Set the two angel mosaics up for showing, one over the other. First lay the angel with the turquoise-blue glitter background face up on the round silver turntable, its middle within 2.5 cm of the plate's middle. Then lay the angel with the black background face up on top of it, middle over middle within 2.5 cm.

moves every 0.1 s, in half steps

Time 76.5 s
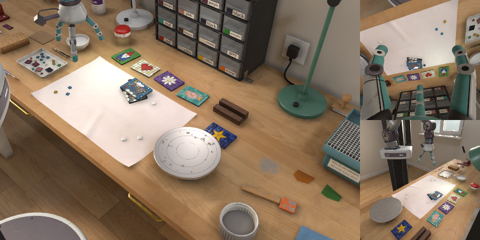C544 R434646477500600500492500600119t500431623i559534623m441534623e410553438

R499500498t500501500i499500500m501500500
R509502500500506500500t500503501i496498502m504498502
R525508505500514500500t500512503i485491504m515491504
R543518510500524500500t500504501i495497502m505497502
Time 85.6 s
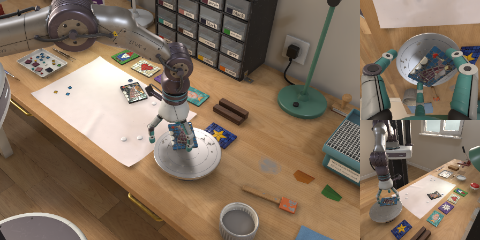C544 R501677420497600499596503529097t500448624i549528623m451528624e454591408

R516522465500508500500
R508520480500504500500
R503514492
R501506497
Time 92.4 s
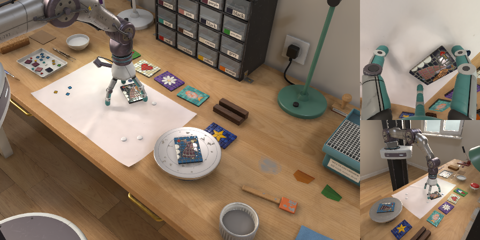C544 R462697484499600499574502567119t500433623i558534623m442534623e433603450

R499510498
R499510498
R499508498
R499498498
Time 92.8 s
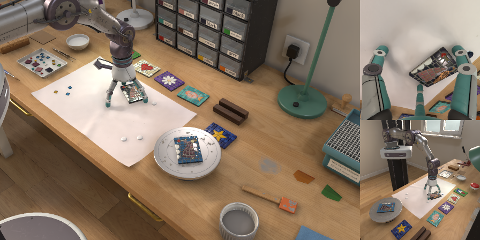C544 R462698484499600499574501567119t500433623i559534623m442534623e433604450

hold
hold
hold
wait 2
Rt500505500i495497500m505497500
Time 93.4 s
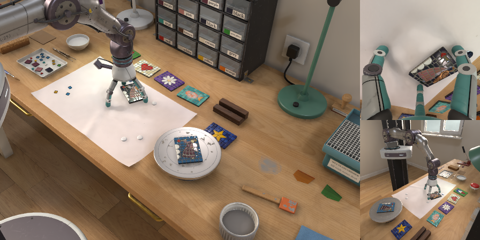C544 R462698484499600499574502567119t500433623i558534623m442534623e433604450

R500498500t500512500i489494500m510494500
Rt500512500m510494500
hold
Rt500499500i495497501m505497501
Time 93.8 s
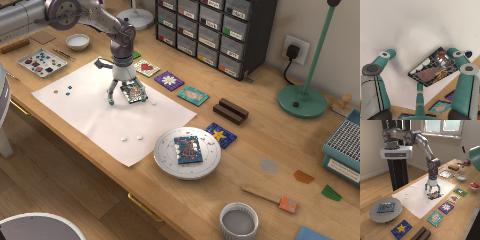C544 R462698484499600499574502567102t500446623i551530623m449530623e433605450

Rt500500501i491495502m508495502
Rt500502501i490494502m510495502
Rt500504501
Rt500503500i490494501m510494501
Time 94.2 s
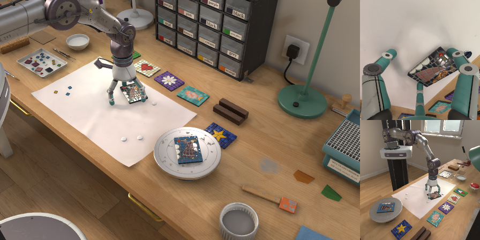C544 R462698484499600499574502567100t500447624i551529623m449529623e433605450

hold
R499494498
R499490498t500501500i489494501
R498482496
R498474496
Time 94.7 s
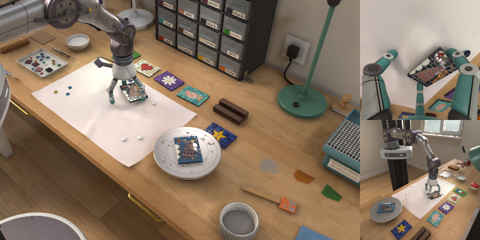C544 R462696484499600499574502567099t500449624i550529623m449529623e433603450

R499476498
hold
hold
hold
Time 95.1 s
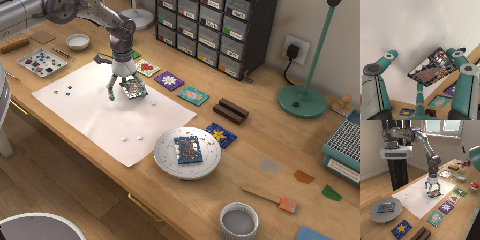C544 R462693484499600499574502567098t500449624i550529623m449529623e433601450

hold
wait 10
R501486493
R505476487500498500500
R510466475
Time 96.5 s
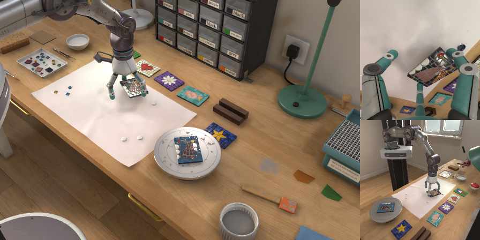C544 R463691483499600499574502568098t500449624i550529623m449529623e433598449

R516458465502502499500
R527454451502506499500
R534454438500508500500
R541458426500512500500
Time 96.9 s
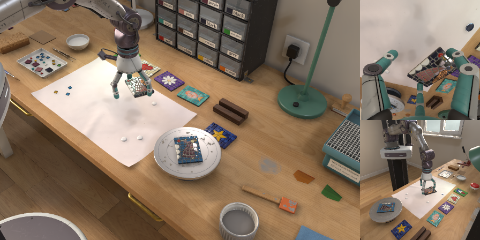C544 R469681472499600499576501565098t500449624i550529623m449529623e436588443

R546464417500514500500
R549470413500514500500
R550474412500514500500
R549480411500516500500
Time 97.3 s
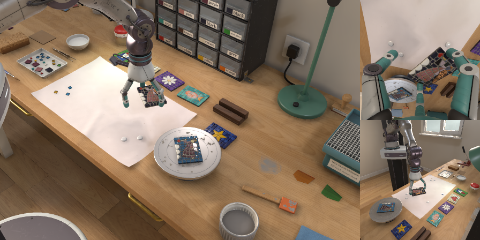C544 R480676454500600500583501556098t500449624i550529623m449529623e442581432

R549484411500516500500
R551488410500516500500
R551492410500516500500
R551500410502516499500
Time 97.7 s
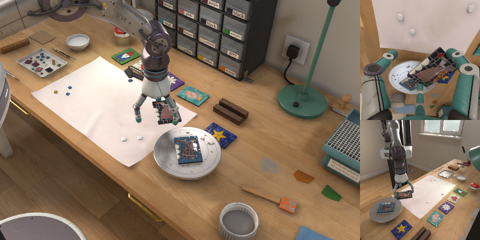C544 R491674436499600500589501546098t500449624i550529623m449529623e448581420

R550504412502514499500
R547508419502514499500
R541512426502512499500
R532518439502508499500
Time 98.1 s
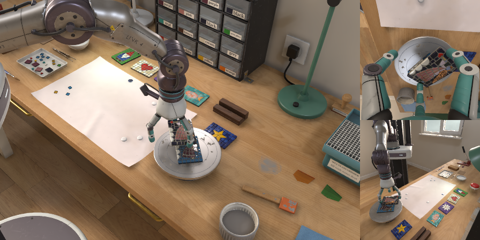C544 R501676420499600500593501538098t500449624i550529623m449529623e453587410

R524522454501506497500
R515522472
R508518485
R503512492500500500500
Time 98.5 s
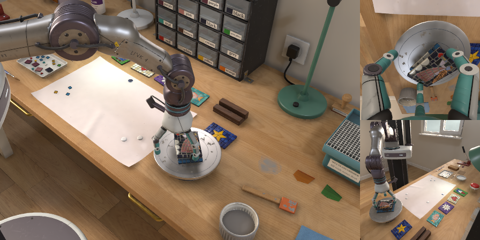C544 R504680415500600500593500536098t500449624i550529623m449529623e455593406

R500506496
hold
hold
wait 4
R499502498
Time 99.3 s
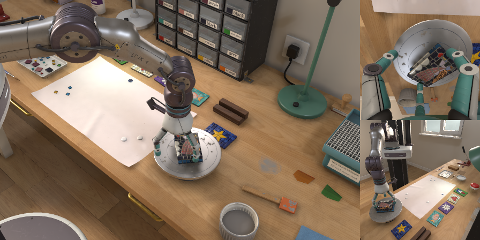C544 R504681415500600500593500536098t500449624i550529623m449529623e455594406

R499506498
R497508499
R497508499
R496508497
